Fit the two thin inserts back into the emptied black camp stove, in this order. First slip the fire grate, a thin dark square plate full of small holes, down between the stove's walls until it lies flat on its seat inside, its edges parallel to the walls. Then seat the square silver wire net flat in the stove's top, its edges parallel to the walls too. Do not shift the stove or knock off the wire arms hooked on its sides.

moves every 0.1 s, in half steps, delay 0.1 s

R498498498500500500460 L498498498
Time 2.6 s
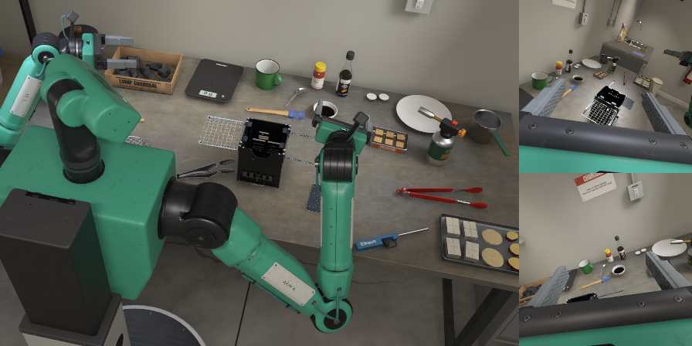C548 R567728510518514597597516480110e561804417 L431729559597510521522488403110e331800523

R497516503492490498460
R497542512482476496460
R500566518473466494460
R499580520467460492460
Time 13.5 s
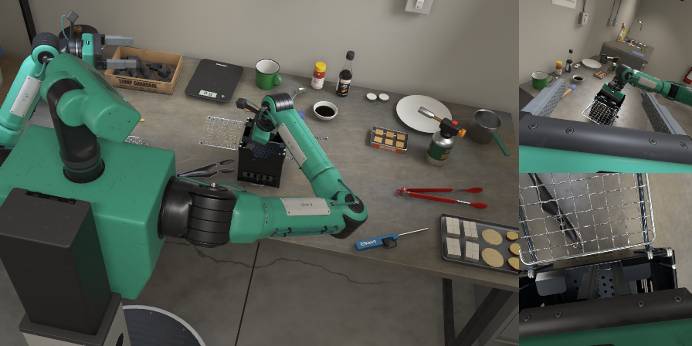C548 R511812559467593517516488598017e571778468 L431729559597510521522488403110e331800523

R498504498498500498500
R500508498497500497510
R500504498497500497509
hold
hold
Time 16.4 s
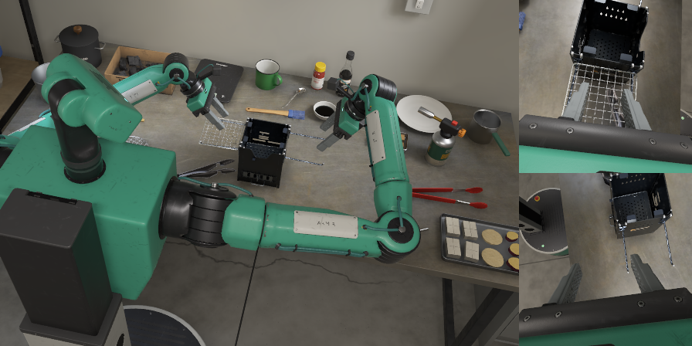C548 R559763521451587509518500598070e588745428 L493787558563577490484500401046e376784540

hold
L497496497
L495496497
L495496497
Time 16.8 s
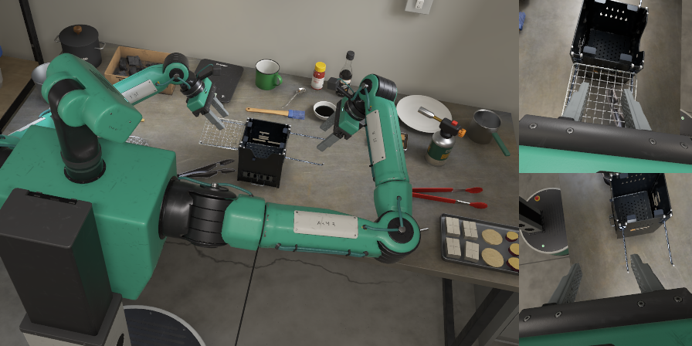C548 R559763521451587509518500598070e588745428 L493787558563577490484500401046e376784540

L497496497
hold
hold
L500522500
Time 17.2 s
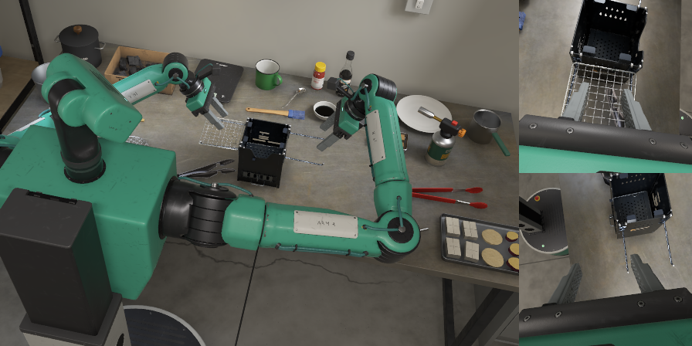C548 R559763521451587509518500598070e588745428 L492786558563577490485500401046e376784540

L504544501
L504546501
L502534500
L498526500
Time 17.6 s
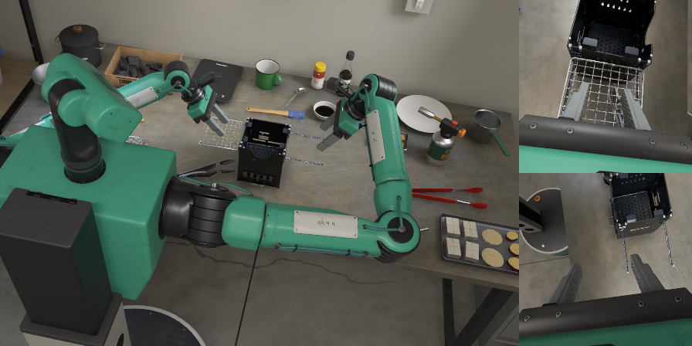C548 R559763521451587509518500598070e588745428 L493795558563577490484500401046e376787539

L497520497
L498508498
hold
L498498500
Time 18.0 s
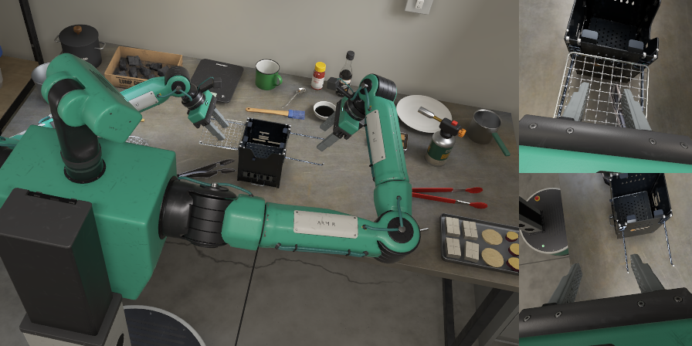C548 R559763521451587509518500598070e588745428 L493798558563577490484500401046e375789537

L498498500500500500460
L498498500498500500460
L498498498498500500490
L497498497500500500490
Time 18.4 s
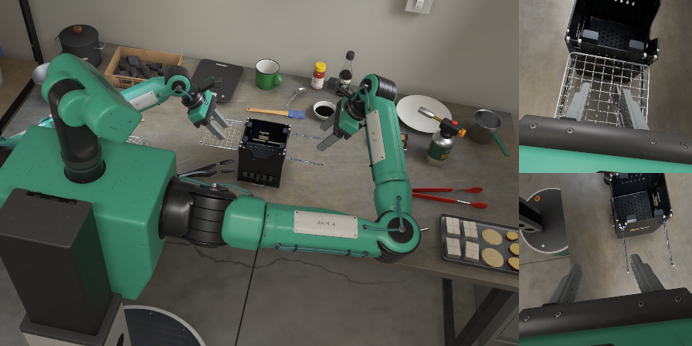C548 R559763521451587509518500598070e588745428 L493798558563577489484499401043e375789537

L497500497500500500490
hold
L498498500500500500500
hold
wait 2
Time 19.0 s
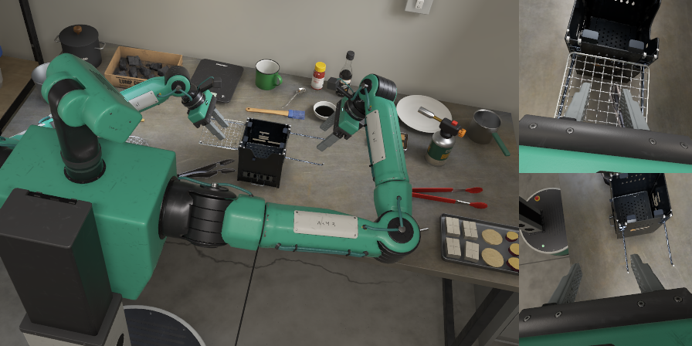C548 R559763521451587509518500598070e588745428 L493798558564576490484500401043e375789537

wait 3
L498500498
hold
L498500500
hold
hold
L494474499
L494448501
L515430497e530468513
L543432489500502498500
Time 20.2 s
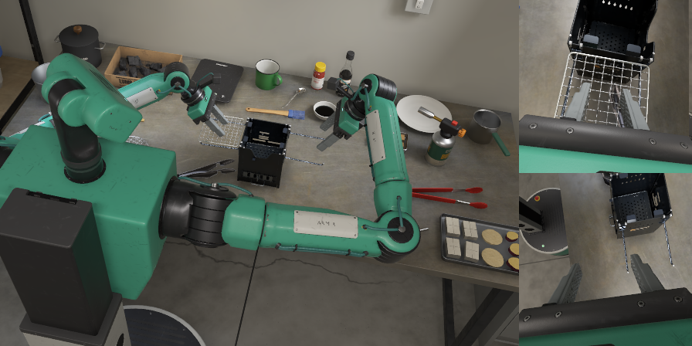C548 R559763521451587509518500598070e588745428 L493792559563577490485499401043e377785540

L576458483
L597486481500502500500
L603502479
L601504480
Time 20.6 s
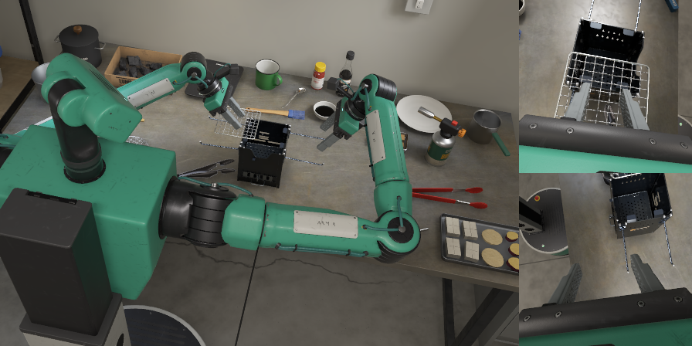C548 R559763521451587509518500598070e588745428 L511785556563577488483499402043e395778539

L578518483502500498500e572490473
L550530489
L522534495500500498500
L504526499
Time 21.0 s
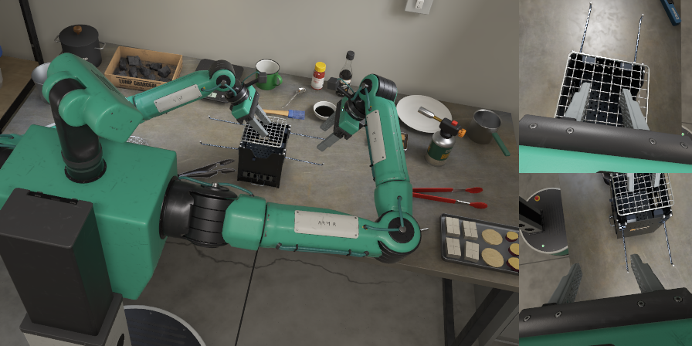C548 R559763521451587509518500598070e588745428 L525789553563577488482500402043e405776535

hold
L497504497
hold
hold
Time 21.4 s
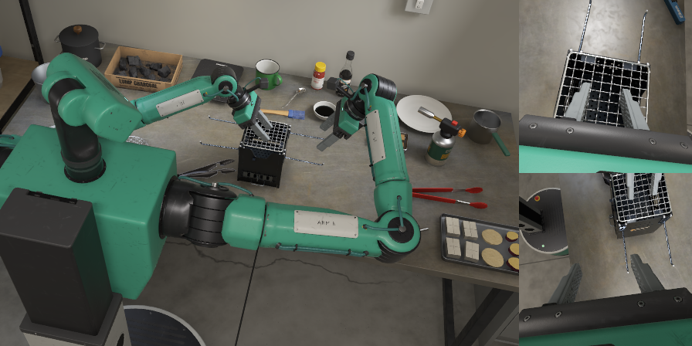C548 R559763521451587509518500598070e588745428 L526792553564576489482500402043e405778534

L498498500500500500510
L498498500500500500504
hold
L496500499
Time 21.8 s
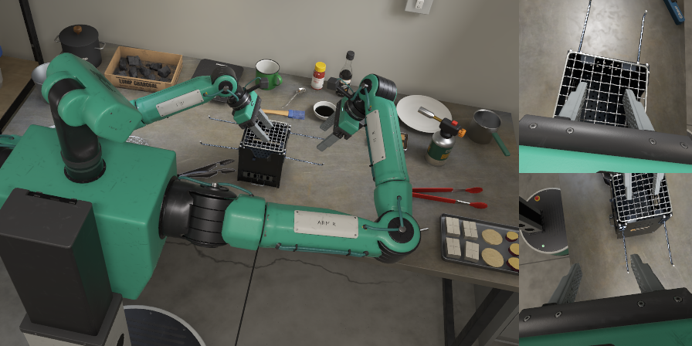C548 R559763521451587509518500598070e588745428 L527791553564576488483500402049e405778534

R498498500 L496494499
L496482499
L496470499
L490452500
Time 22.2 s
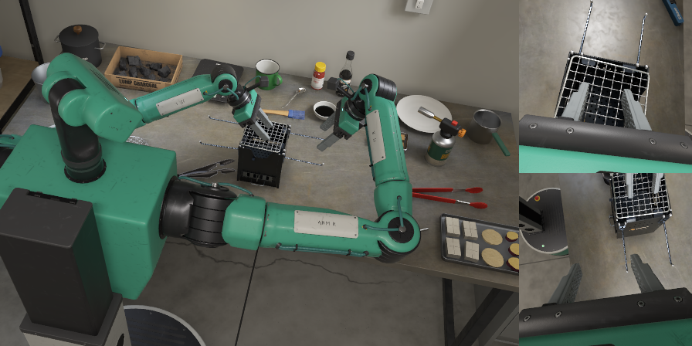C548 R559763521451587509518500598070e588745428 L526789553564576488483500402047e406776535

L481438502500500500523
L466428505
L453424508e479476520
L454434506e482482516
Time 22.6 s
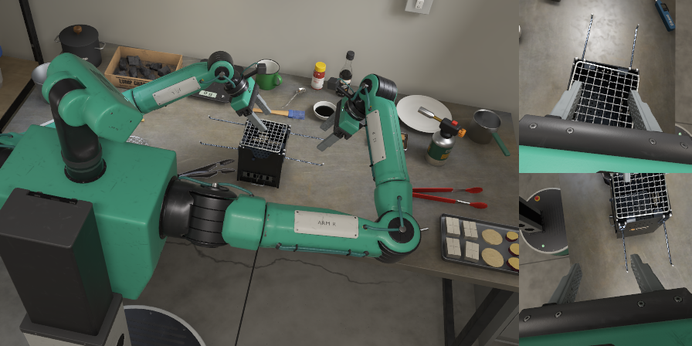C548 R559763521451587509518500598070e588745428 L521776554564576489483500402070e402771539

L464448506
L479470501
hold
hold
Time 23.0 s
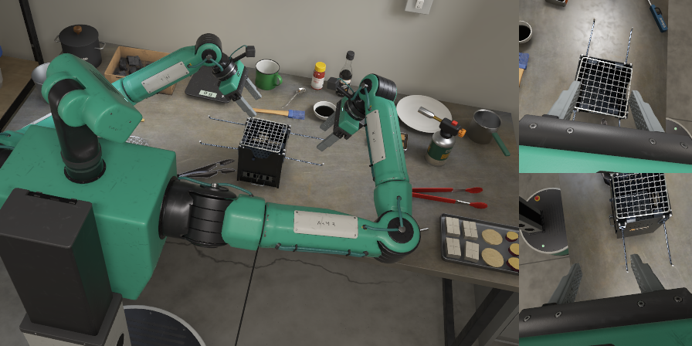C548 R559763521451587509518500598070e588745428 L515767555564576488483500402070e399768541

hold
L511522496500504500477
L527546492500506500500
L537562490500506500500
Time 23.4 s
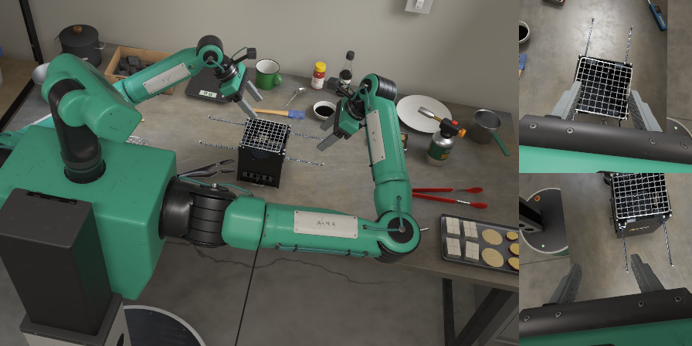C548 R559763521451587509518500598070e588746428 L518773554563576487480499402047e401770540

L537566490502506500500
L527564492502506500500
L516550493500504500500
L505540497
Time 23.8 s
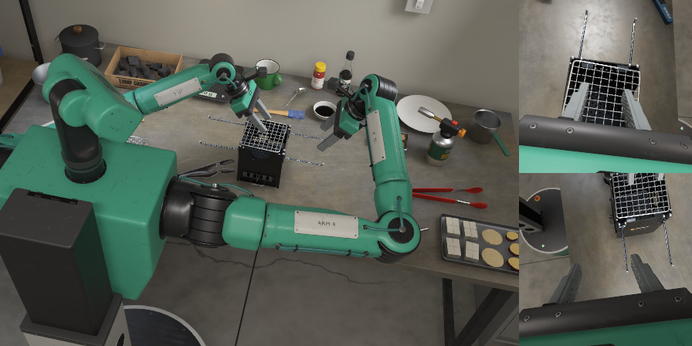C548 R559763521451587509518500598070e588746428 L525786553562577485476500403047e405774536

L500530498
L498524500
L498516500
L497508497
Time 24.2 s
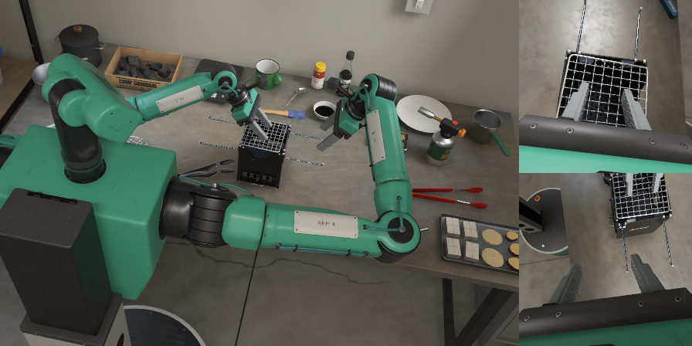C548 R559763521451587509518500598070e588745428 L525792553562577484476500403047e405776535

hold
hold
L498500500500500500460
L498498500500500500460
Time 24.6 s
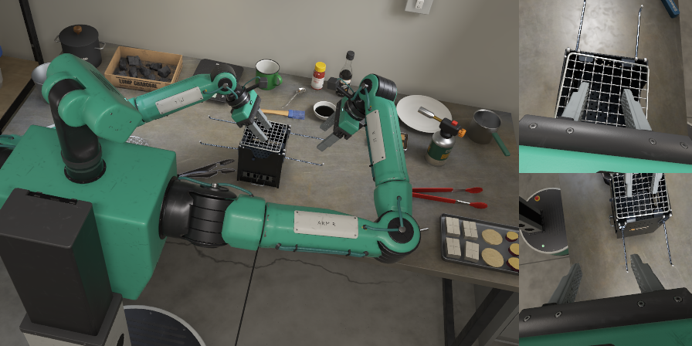C548 R559763521451587509518500598070e588745428 L525792553562577485476500403044e405777535

L498500498500500500460
L498500498500500500490
L498500498500500500490
L498500498500500500490
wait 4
L500496498500496500500
L505496497500492500500
L505498495500492500500e510506492
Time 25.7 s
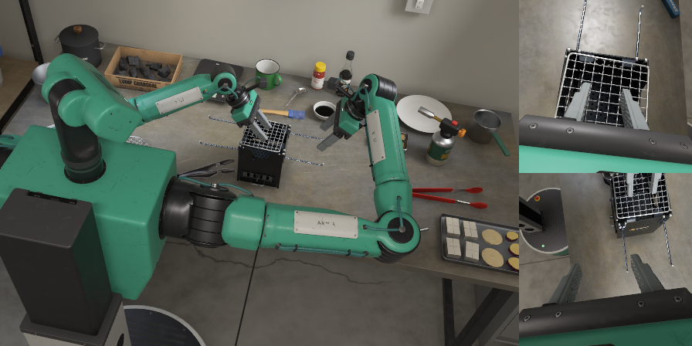C548 R559763521451587509518500598070e588746428 L525792553562577485477500403043e405777535

L501500496500494500510
L498500498500498500504
hold
hold
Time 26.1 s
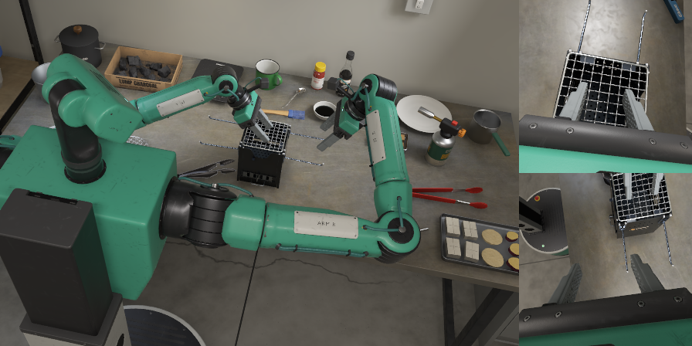C548 R559763521451587509518500598070e588746428 L526792553563577488481500402048e406778534

hold
hold
hold
L498496500
L498488500
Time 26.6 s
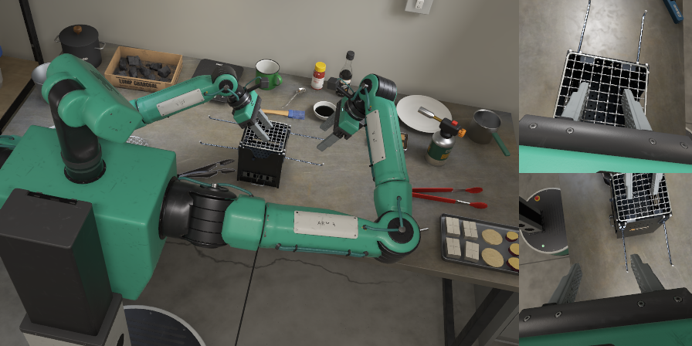C548 R559763521451587509518500598070e588746428 L526792553563577487481499402048e406778534

L498472500
L496456499
L488442499
L477430501500500500533
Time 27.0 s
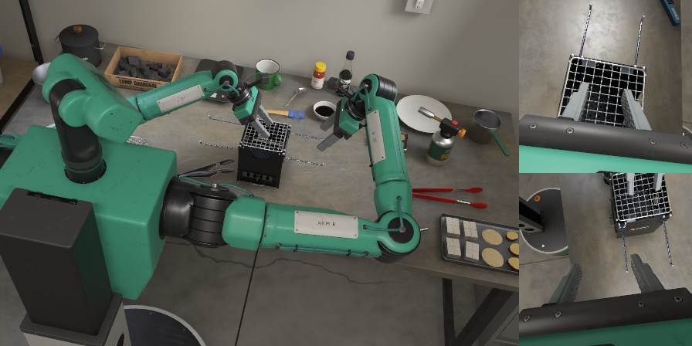C548 R559763521451587509518500598070e588746428 L526785553563577488481499402047e406773536

L460422505
L449420507
L451428507e478478517
L462442506e485482511
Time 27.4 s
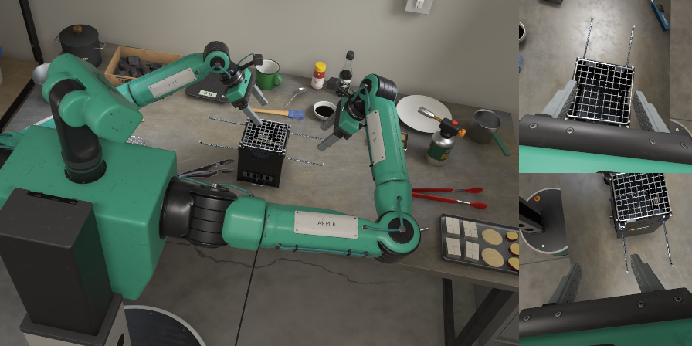C548 R559763521451587509518500598070e588746428 L519771554563577488482499402080e402768540

L479468501
L492488498
hold
hold
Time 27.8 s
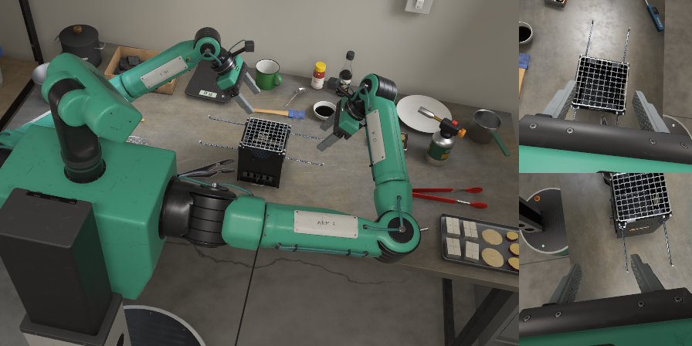C548 R559763521451587509518500598070e588745428 L514764555563577488481499402080e400766542

hold
hold
hold
hold
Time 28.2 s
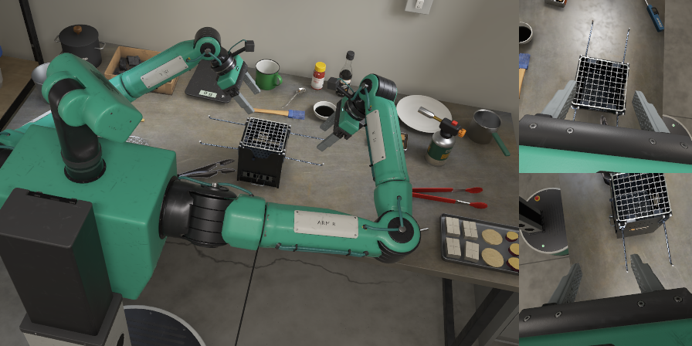C548 R559763521451587509518500598070e588745428 L514764555563577488481499402080e400766542

hold
L496498499
